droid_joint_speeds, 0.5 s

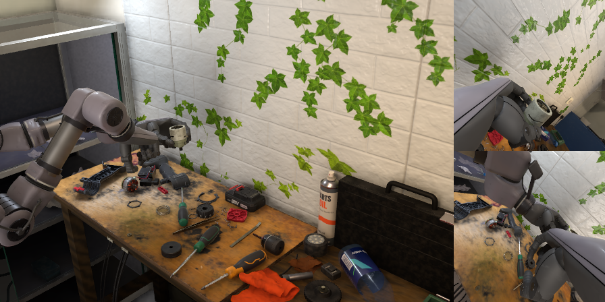R joints 35 -13 103 -4 -101 -19, 591 -174 897, 3 -5 -100, 94 35 1, 10, tips 15 29 108, 22 64 110, 5 43 74, -11 40 66, -27 38 60. L joints 56 -22 40 65 -44 7, 710 -193 946, -11 -99 -13, -99 12 -8, 32, tips 16 -21 124, 23 -72 125, 5 -65 125, -12 -43 56, -28 -40 51. Torso joints 328. Base. Camera -29 -1119 1462, 64 64 -43, 70 -71 -3

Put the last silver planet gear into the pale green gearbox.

[-0.39, 0.09, -0.09, 0.43, 0.31, -0.41, 0.90, 0.000, 0.000, 0.000, 0.000, 0.000, 0.000, 0.000, 0.000, 0.000, 0.000, 0.000, 0.000, 0.000, 0.000, 0.000, 0.01, 0.00, -0.01, 0.01, 0.00, -0.01, 0.82, 0.000, 0.000, 0.000, 0.000, 0.000, 0.000, 0.000, 0.000, 0.000, 0.000, 0.000, 0.000, 0.000, 0.000, 0.000, 0.000, 0.000, 0.000, 0.000]
